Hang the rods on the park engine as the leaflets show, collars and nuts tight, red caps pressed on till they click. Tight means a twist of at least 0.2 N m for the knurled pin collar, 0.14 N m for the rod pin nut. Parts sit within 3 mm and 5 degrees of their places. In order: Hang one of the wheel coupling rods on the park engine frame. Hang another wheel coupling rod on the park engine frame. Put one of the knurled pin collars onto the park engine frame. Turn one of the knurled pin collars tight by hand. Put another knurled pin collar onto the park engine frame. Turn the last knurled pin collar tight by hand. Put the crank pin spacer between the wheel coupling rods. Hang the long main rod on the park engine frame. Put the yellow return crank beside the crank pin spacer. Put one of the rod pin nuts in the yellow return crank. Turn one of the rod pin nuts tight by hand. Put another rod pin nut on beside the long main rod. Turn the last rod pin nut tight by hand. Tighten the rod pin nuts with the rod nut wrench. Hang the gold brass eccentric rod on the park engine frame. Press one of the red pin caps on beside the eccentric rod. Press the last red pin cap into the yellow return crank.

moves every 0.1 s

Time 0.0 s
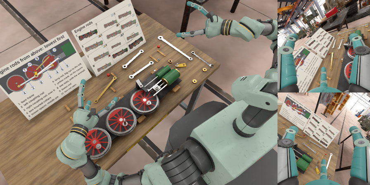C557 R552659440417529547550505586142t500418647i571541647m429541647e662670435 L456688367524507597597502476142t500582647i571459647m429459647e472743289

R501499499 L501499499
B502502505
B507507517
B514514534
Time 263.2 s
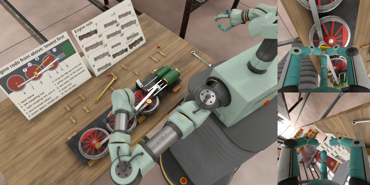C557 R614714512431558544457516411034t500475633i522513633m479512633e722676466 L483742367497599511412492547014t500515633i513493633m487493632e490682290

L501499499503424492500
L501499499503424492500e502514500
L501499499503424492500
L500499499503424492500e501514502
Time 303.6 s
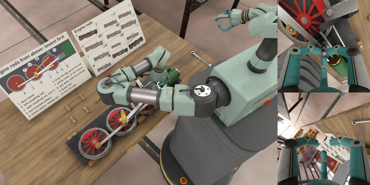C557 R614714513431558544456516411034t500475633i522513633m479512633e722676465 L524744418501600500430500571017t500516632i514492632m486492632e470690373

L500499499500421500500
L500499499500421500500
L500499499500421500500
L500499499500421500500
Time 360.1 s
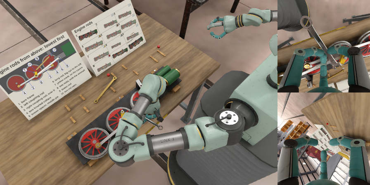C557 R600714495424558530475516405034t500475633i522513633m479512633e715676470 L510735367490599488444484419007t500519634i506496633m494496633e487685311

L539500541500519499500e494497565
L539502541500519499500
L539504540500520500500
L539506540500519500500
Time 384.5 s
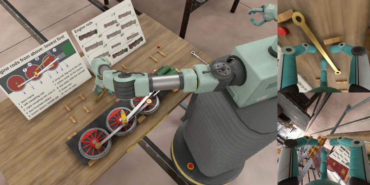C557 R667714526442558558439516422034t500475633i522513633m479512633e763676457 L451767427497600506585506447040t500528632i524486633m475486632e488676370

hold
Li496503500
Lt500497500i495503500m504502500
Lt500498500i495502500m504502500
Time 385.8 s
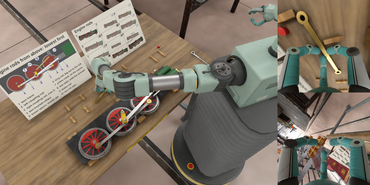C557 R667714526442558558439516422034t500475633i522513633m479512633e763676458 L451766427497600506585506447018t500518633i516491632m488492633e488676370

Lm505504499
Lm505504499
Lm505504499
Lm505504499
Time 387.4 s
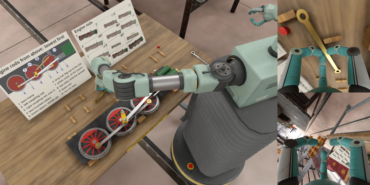C557 R667714526442558558439516422034t500475633i522513633m479512633e763676458 L451765426497600506585506447008t500517633i510494630m498494631e488675369

L504470497500492500500
L508463494500483499500
L515462490500470498500
L519464486500460497500
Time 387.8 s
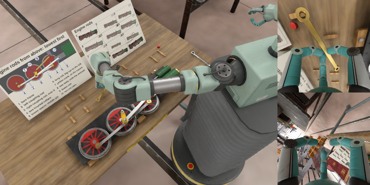C557 R667714526442558558439516422034t500475633i522513633m479512633e763676457 L453755425497600506592505461007t500517634i510495629m498495630e489674363

L522468484499453497500
L523472483499450497500
L524477483499449497500
L524480483499449497500
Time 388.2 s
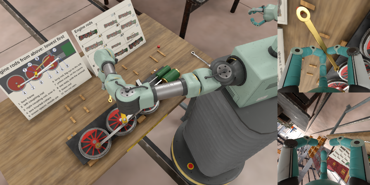C557 R667714526442558558439516422034t500475633i522513633m479512633e763676458 L460746420498600504599502514006t500518634i510496628m498496629e491676354

L524482483498449497500
L524483483498448497500e507507483
L524485483498448498500e507509484
L524486483498448498500
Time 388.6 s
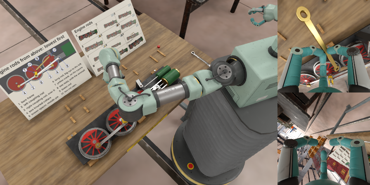C557 R667714526442558558439516422034t500475633i522513633m479512633e763676458 L468741414499600501575500566006t500518634i510496628m498496629e493678348

L524487483498448499500
L524488483498448499500
L524489482498448499500
L524490482497448499500e507509487
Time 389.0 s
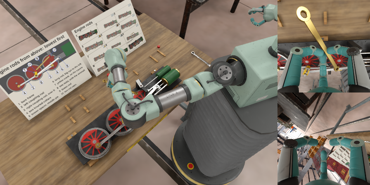C557 R667714526442558558439516422034t500475633i522513633m479512633e763676458 L475737409500600499526501597006t500518634i510496628m498496629e496681342

L524490482497448500500e507510488
L524491483497448500500e507512489
L524492483497448501500e508512487
L524494483497449501500e508512488
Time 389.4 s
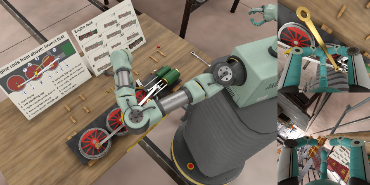C557 R667714526442558558439516422034t500475633i522513633m479512633e763676458 L483735403501600496468504595006t500518634i510496628m498496629e499685337

L524496483497450501500
L523498484497452501500
L519501486497460501500
L514503490498470501500
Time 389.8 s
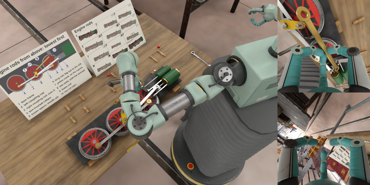C557 R667714526442558558439516422034t500475633i522513633m479512633e763676458 L490734398502600494424506564006t500518635i510497628m498497629e502688334

L508503493499482501500
L504501497499491500500
hold
L501499499
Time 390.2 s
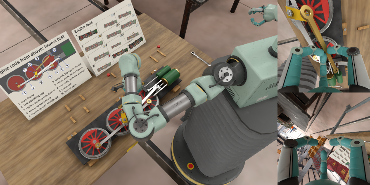C557 R667714526442558558439516422034t500475633i522513633m479512633e763676458 L492735397503600493414506551006t500518635i511497628m499497628e502689332

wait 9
L500499499
hold
hold
L499499498
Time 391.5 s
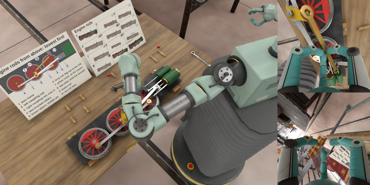C557 R667714526442558558439516422034t500475633i522513633m479512633e763676458 L492735397503600493414506551006t500518635i511497628m499497628e502689332

L498499497 B501498500
L495499495 B502495500
L494498493 B503492500
L492497492 B504490500
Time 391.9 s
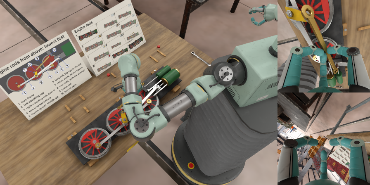C557 R668714527442558558439516422034t500475633i522513633m479512633e764676459 L492736396504600493415507551005t500518635i511498628m499498628e504689333

L490497490500499501500 B505488500
L488498489 B505487500
L487499487 B505486500
L486499487 B505486500
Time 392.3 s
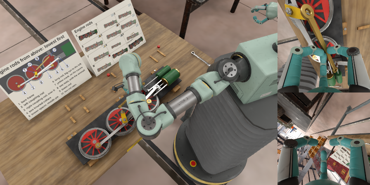C557 R673714531442558558439516422034t500475633i522513633m479512633e769676463 L493736397503600493414506551005t500518635i511498628m499498628e510689335

L486498486 B505486500
L487498488 B505488500
L488498489 B504489500
L490499490 B503491500
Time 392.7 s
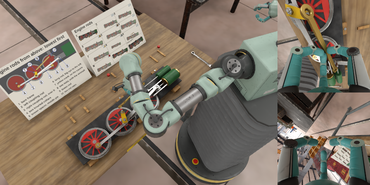C557 R677714535442557558439516422034t500475633i522513633m479512633e773676467 L493735397503600493414506551005t500518635i511498628m498498628e516688336

L492499491 B502493500
L495499494 B502496500
L497499496
hold
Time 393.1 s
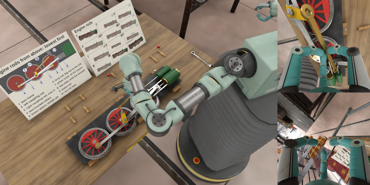C557 R680714536442557558439516422034t500475633i522513633m479512633e775676468 L493735397503600493414506551005t500518635i511498628m498498628e518688337

hold
hold
hold
hold
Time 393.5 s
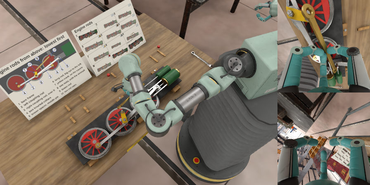C557 R679714536442558558439516422034t500475633i522513633m479512633e775676468 L492736396503600493414506551005t500518635i511498627m499498628e518688337

L501498499502499504500
L501499499505499507500e509502489
L502499499508498511500
L503499498509498513500
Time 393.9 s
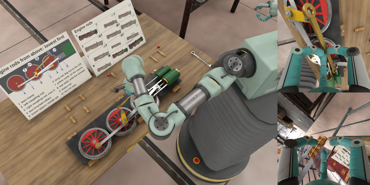C557 R679714536442558558439516422034t500475633i522513633m479512633e775676468 L492736396495600499413496550005t500518635i511498627m499498628e521688334

L503499498511498516500
L502499498512497517500
L502500499513497518500e530520476
L502500499513497518500
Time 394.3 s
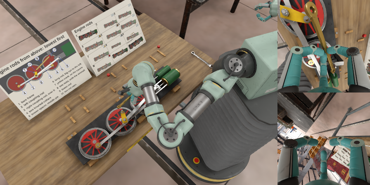C557 R679714536442558558439516422034t500475633i522513633m479512633e775676468 L492736396476596512415473545005t500518635i511499627m499499627e529695327

L502501499513497518500e534520477
L502500498514498518500e537520479
L502500499513498517500e537517478
L502500499513498515500e536515481
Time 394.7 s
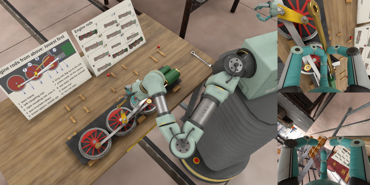C557 R679714536442558558439516422034t500475633i522513633m479512633e775676468 L492736396457587525421451538004t500518635i511499626m499499627e541701319

L502500499511498513500t500486488i490500496m509505494e532510483
L502500499509498511500e527507486
L502499499506499508500
hold
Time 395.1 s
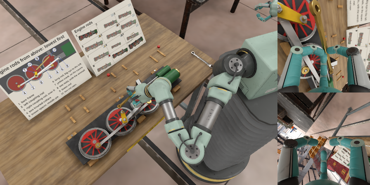C557 R679714536442558558439516422034t500475633i522513633m479512633e775676468 L492736397447579532427439531004t500517636i511499626m499499627e550704315

hold
L500499500
hold
hold
hold
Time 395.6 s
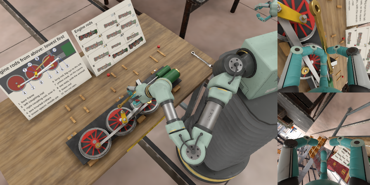C557 R679714536442558558439516422034t500475633i522513633m479512633e775676468 L492736397447578533428438531004t500517636i511499626m499499627e551705315

L500495499e498493498
L500492499e496486497
L500486499e493478496
L499483500e491479498
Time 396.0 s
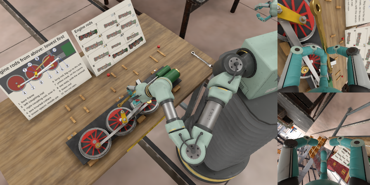C557 R679714536442558558439516422034t500475633i522513633m479512633e775676468 L492734397447578532428438531004t500517635i511499626m499499627e550701314

L496480503500500499500
L490480509499500497500t500486490i490500498m508505496
L478486522497501494500t500489492i493499501m505503499
L469497535495502490500t500492494i496497503m502502501
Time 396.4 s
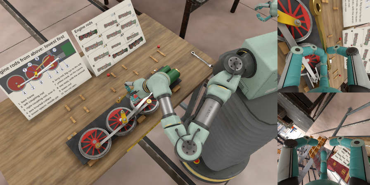C557 R679714536442557558439516422034t500475633i522513633m479512633e775676468 L489729399449580532426441532004t500517636i511499628m499499628e542694316

L465509546494503488500e434480550
L467519553493503486500e435481557
L474527556493504486500t500491493i496500498m504505497e441484562
L483532556493504486500t500490493i495501498m505506496
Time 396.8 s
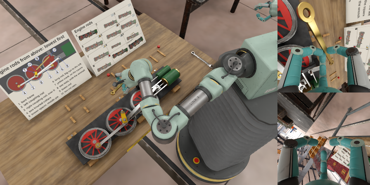C557 R679714536442558558439516422034t500475633i522513633m479512633e775676468 L478735416463589527419455539006t500517636i510495631m498495631e521688333

L492536555494503487500i494502497m505507495
L499539553494503488500t500489492m506507494
L505542548495503489500i493503496m507508494
L508544541496502490500
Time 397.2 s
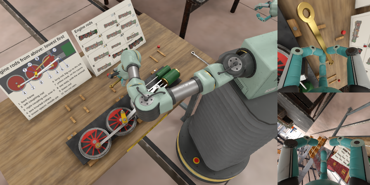C557 R679714536442558558439516422034t500475633i522513633m479512633e775676468 L477748434478595521416470545006t500517636i510495631m499495631e507681354

L508540529497502493500t500488491i492504495m508509493
L507532518t500487490i491504494m508509492
L504520508500500498500i490504493m509509491
L503509502
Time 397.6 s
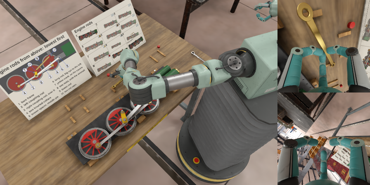C557 R679714536442558558439516422034t500475633i522513633m479512633e775676468 L479760442484597519415477547006t500517636i510495630m499495631e502677367

Lt500486489i489505492m510510490
hold
Lt500485488i488505491m511510489
hold
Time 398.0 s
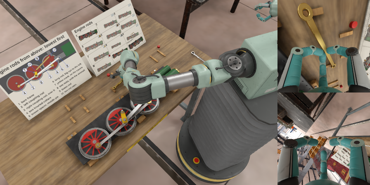C557 R679714536442558558439516422034t500475633i522513633m479512633e775676468 L479761442485597519414478546006t500517636i510496630m499496631e502677367

Lt500484487i487506491m512510488
hold
hold
hold
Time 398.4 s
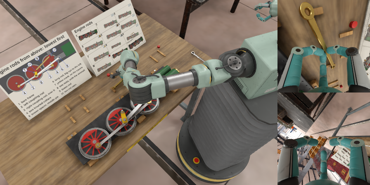C557 R679714536442558558439516422034t500475633i522513633m479512633e775676468 L479761442485597519414478546005t500517636i510497629m499497630e502677367

hold
L501497500
hold
hold
